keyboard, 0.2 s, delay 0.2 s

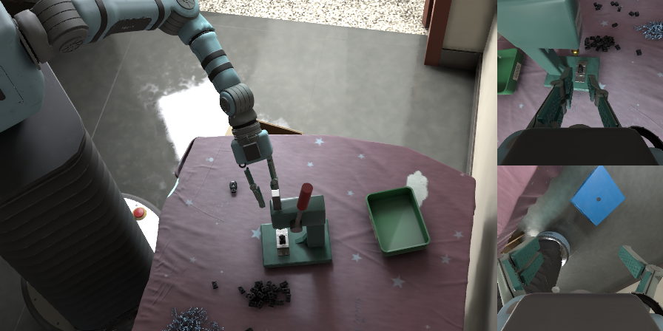R -726 1222 198, 0 100 0, -85 0 -53, 120. L -99 1407 742, 24 66 -71, -97 14 -20, 24. Camera 1524, -9 86 50, 99 10 0

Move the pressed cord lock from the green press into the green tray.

L> d5 f14 s14
